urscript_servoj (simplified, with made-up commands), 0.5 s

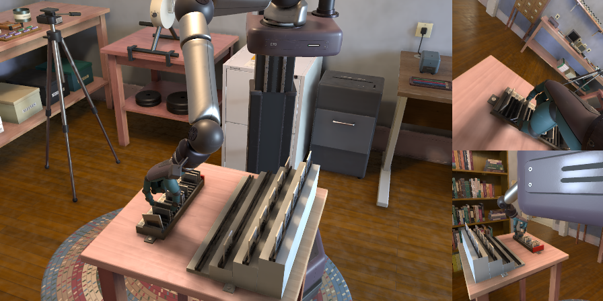R joints 46 93 49 61 77 -76 -46, 559 -316 60, 0 0 -100, -33 -94 0, 29, tips 15 17 124, 15 76 125, 6 45 63, -10 43 56, -22 42 51. Torso joints 876. Base. Camera 1408 -150 720, -86 -1 -51, -2 100 2
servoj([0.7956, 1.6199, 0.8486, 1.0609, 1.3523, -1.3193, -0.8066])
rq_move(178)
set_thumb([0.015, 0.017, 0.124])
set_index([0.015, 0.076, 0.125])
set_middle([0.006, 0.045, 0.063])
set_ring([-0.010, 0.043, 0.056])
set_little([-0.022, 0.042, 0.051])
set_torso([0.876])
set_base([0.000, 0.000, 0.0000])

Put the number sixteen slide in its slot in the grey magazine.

servoj([0.7899, 1.6339, 0.8432, 1.0468, 1.3488, -1.3110, -0.8050])
rq_move(219)
set_thumb([0.015, 0.024, 0.124])
set_index([0.016, 0.069, 0.125])
set_middle([0.006, 0.046, 0.063])
